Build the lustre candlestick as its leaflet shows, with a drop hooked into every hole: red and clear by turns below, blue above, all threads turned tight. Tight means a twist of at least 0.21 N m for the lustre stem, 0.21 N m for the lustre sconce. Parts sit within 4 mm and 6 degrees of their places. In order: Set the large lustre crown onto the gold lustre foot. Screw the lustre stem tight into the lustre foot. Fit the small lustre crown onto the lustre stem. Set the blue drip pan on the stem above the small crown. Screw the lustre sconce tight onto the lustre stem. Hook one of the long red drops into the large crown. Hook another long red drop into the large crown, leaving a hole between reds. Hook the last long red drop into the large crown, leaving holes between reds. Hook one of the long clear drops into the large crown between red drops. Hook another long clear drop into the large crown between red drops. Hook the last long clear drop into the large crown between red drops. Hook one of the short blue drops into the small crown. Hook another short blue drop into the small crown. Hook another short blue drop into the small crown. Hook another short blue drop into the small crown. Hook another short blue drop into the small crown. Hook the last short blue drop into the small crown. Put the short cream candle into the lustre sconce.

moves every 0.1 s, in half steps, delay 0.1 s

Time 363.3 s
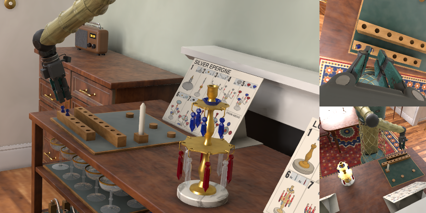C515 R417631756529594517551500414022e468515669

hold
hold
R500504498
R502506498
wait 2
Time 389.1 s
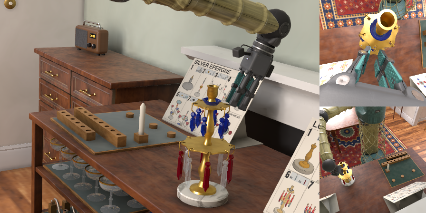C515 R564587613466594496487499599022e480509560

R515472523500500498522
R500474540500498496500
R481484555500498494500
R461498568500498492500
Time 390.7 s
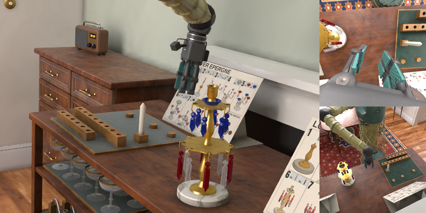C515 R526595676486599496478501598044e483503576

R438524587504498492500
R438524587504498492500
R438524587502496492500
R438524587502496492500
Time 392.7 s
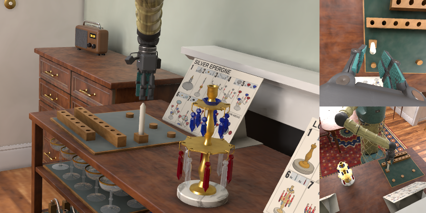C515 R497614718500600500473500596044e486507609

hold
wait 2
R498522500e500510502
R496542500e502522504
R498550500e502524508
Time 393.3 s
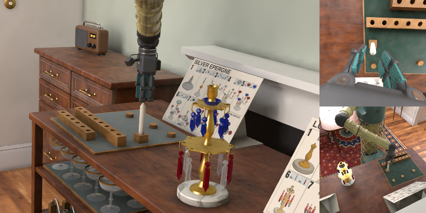C515 R497618718500600500473500596044e486511610

R500542502e500514510
R496542500e500516506
R498534500e502516504
R500528500
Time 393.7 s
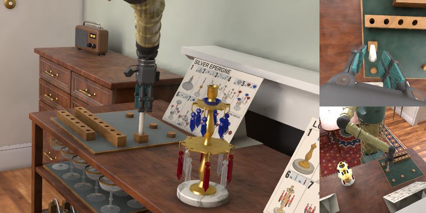C515 R497627718500600500473500596044e486515612

R500524500
R498516500
hold
hold
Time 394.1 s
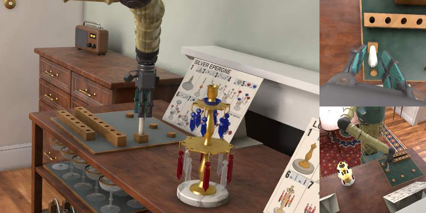C515 R497630718500600500473500596044e486517613

R500500500500500500469
hold
hold
hold
hold
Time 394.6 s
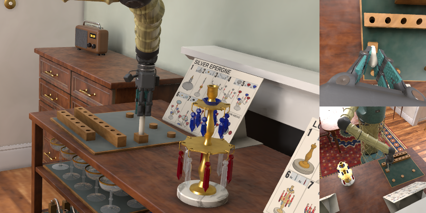C515 R497630718500600500473500596017e486517612

hold
R500492500500500500496
R500480500
R500458498
R502438496500502498500
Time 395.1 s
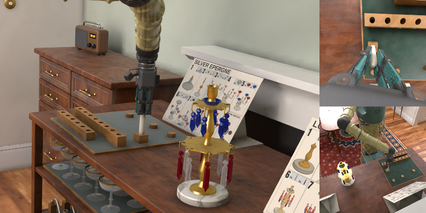C515 R497626718500600500473500596016e486514611

R507422486500506498500
R513418471498510500500
R522422455498514502500
R527430439498518502500
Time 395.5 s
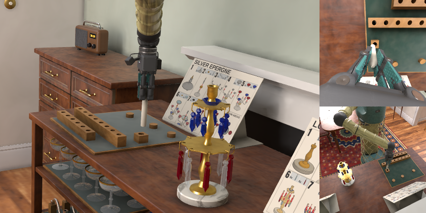C515 R499609713501600500478500598016e486503602

R533438426500522500500
R536442420500524500500
R538444418498526502500e486472413
R538446418498526502500e484478417
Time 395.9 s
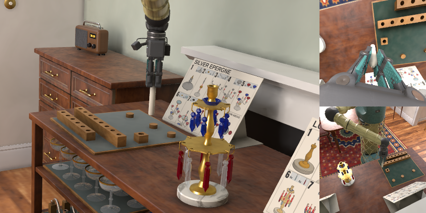C515 R506595697501600501495499600016e484497584

R540448418498526500500
R540446416498526500500
R538446416500526500500
R536444418500526500500
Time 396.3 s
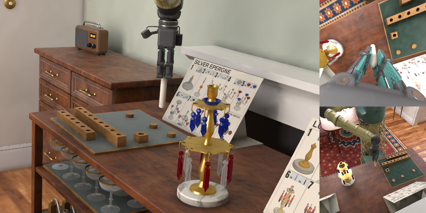C515 R515583679500600500515500599016e479492566

R538444418498526500500
R538446418498526500500
R538446420498526500500
R538446418498526500500
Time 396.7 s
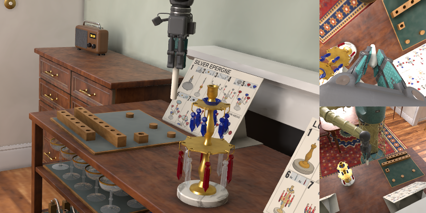C515 R523571661500600501534499594016e473489552

R538446418498526500500
R538446418498526500500e473498445
R538444418498524500500
R538446418500524500500
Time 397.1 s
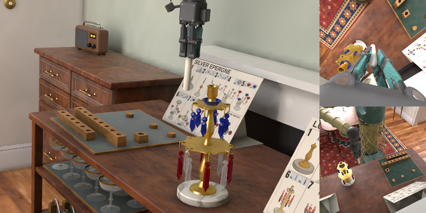C515 R531558642500600500551500586016e467488540

R538448418500524500500
R538454416498524500500
R540464418498520500500
R538474420498516500500
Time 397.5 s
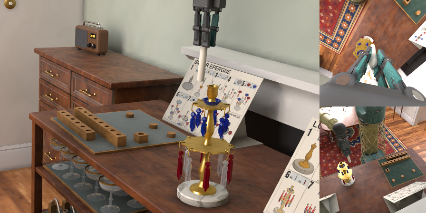C515 R540547624500600501566500575016e462488531

R533486430498510500500
R525496443498506498500
R518500463
R509502480
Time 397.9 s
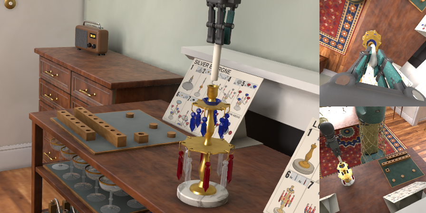C515 R547545609500600500571500571016e459490527

hold
R500500500
hold
hold
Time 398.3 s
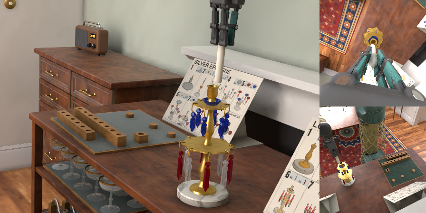C515 R548545607500600500571500571016e459490526

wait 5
R496500502
hold
hold
hold
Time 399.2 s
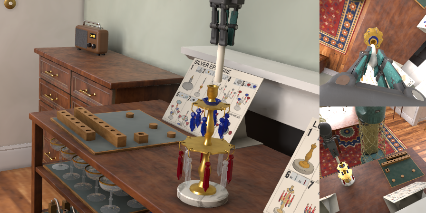C515 R547545607500600500571500571016e459490526

R498502504
R494504506
R492504506
R490504506
R490506508
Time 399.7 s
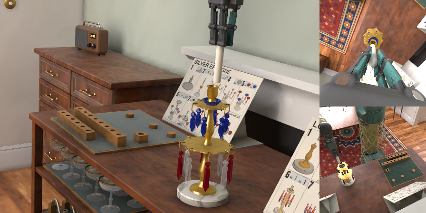C515 R546545608500600500571500571016e459490526

R490506508
R492506508
R492508506
R494510504
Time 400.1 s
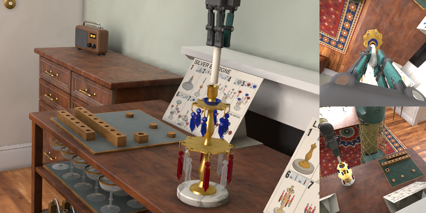C515 R545547610500600500571500571016e459490526

R496510504
R498510502
R498510502
R498510502
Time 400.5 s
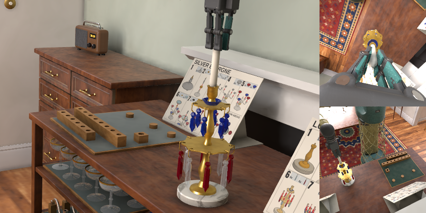C515 R545549610500600500571500571016e459491526

R498510502
R498512502
R498512502
R498512502
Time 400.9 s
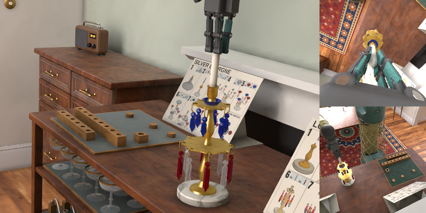C515 R545551610500600499571500571016e459491526

R498510502502502500500
R498510502
R498510502
R498508502
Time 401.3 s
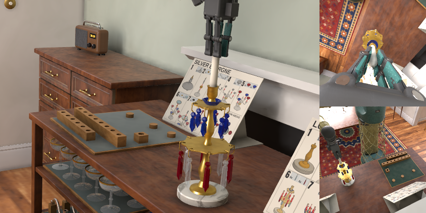C515 R545554610501600500571500570016e459492526

R498506502
R498506502
hold
R498500502
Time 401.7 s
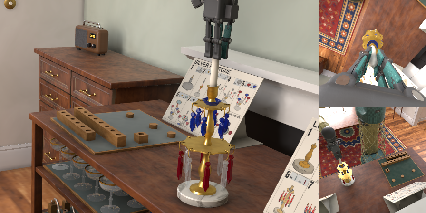C515 R545554610501600500571500570016e459492526

R498498502
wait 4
R498498502500500500524
hold
hold
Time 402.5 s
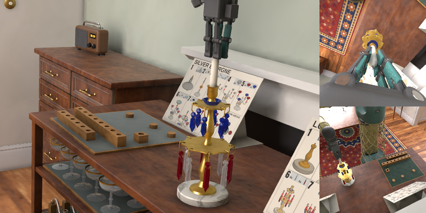C515 R545554610501600500571500570020e459492526

R498500500
hold
hold
hold
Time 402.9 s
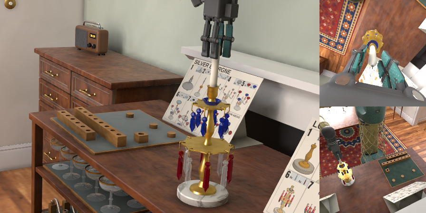C515 R545554610500600500571500570040e459492525

hold
hold
R498502502
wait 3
R498494500
R498482500
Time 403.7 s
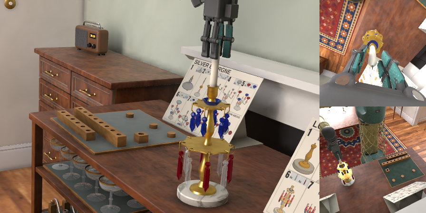C515 R545553610500600500571500570040e459492525

R496462502
R492446504
R482436505
R468436505498500500540
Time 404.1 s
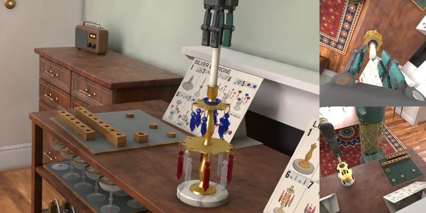C515 R543543610501600500571499570040e457489525

R448448506
R430466509
R418484512500500502500
R416494512
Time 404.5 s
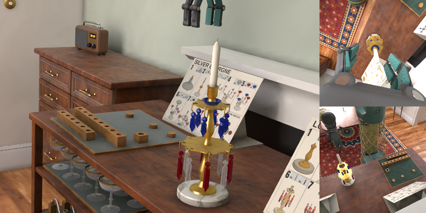C515 R529534612501600500571500570080e453488519

R426500511
R440502509
R458504506
R476504505
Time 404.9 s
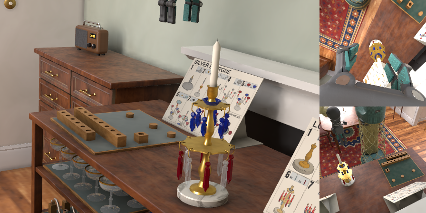C515 R516534614501600500571500570080e449490515

R490502504
R496502502
hold
hold
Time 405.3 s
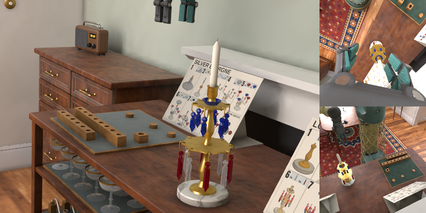C515 R515534614500600500571500570080e449491514

hold
hold
hold
hold
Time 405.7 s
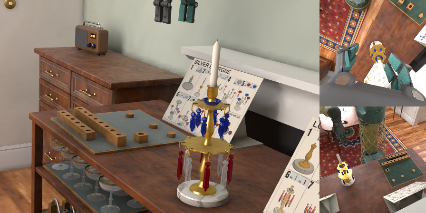C515 R515534614500600500571500570080e449491514

hold
hold
hold
hold
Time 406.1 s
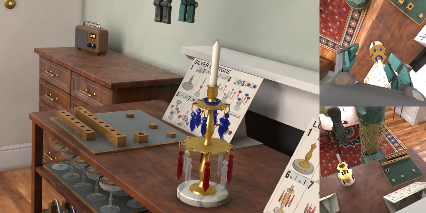C515 R515534614500600500571500570080e449491514

done
